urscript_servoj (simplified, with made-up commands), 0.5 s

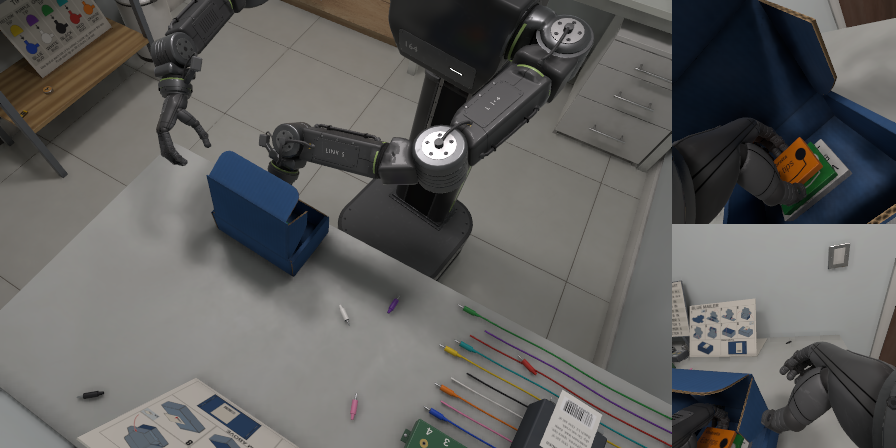R joints 56 60 -55 87 104 -41 24, 607 -249 1016, 2 74 -67, 100 0 2, 49, tips 12 9 104, 17 70 105, 3 71 105, -10 71 102, -23 72 92. L joints 76 -2 -100 71 41 -75 93, 564 -100 872, 1 0 -100, -99 -13 -1, 43, tips 13 -11 105, 17 -67 106, 4 -67 106, -10 -66 103, -23 -62 92. Torso joints 737. Base. Camera 877 336 1740, -40 -31 -86, -65 76 3
right: servoj([0.9780, 1.0539, -0.9621, 1.5213, 1.8126, -0.7135, 0.4265])
right: rq_move(100)
right: set_thumb([0.012, 0.009, 0.104])
right: set_index([0.017, 0.070, 0.105])
right: set_middle([0.003, 0.071, 0.105])
right: set_ring([-0.010, 0.071, 0.102])
right: set_little([-0.023, 0.072, 0.092])
left: servoj([1.3282, -0.0406, -1.7387, 1.2411, 0.7146, -1.3173, 1.6145])
left: rq_move(118)
left: set_thumb([0.013, -0.011, 0.105])
left: set_index([0.017, -0.067, 0.106])
left: set_middle([0.004, -0.067, 0.106])
left: set_ring([-0.010, -0.066, 0.103])
left: set_little([-0.023, -0.062, 0.092])
set_torso([0.737])
set_base([0.000, 0.000, 0.0000])

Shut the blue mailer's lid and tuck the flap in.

right: servoj([1.3268, 0.8744, -1.1378, 1.5571, 1.3391, -1.0280, 0.7250])
right: rq_move(86)
right: set_thumb([0.012, 0.006, 0.104])
right: set_index([0.017, 0.072, 0.105])
right: set_middle([0.003, 0.072, 0.105])
right: set_ring([-0.010, 0.072, 0.102])
right: set_little([-0.023, 0.074, 0.092])
left: servoj([1.5985, 0.2372, -1.8347, 1.8624, 0.9154, -1.4002, 2.0719])
left: rq_move(64)
left: set_thumb([0.012, -0.002, 0.105])
left: set_index([0.017, -0.076, 0.106])
left: set_middle([0.003, -0.076, 0.105])
left: set_ring([-0.010, -0.076, 0.103])
left: set_little([-0.023, -0.075, 0.092])
set_torso([0.734])
set_base([0.000, 0.000, -0.0001])
